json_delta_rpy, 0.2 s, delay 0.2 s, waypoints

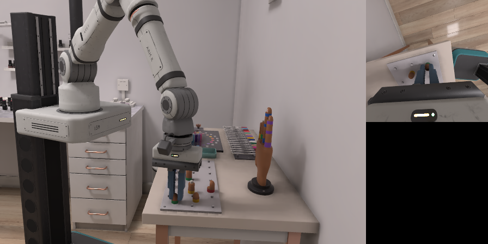R 581 -251 23, -1 0 -100, -98 -20 1, 10. Base. Camera 872 -884 361, -39 89 -22, 91 41 3

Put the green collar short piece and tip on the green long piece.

{"arm": {"position": {"x": 0.0, "y": 2.0, "z": 23.7}, "rotation": {"roll": -0.2, "pitch": 0.3, "yaw": -0.1}, "grip": 0.00}, "base": {"forward": 0.4, "left": 0.0, "turn_left": 0.0}}
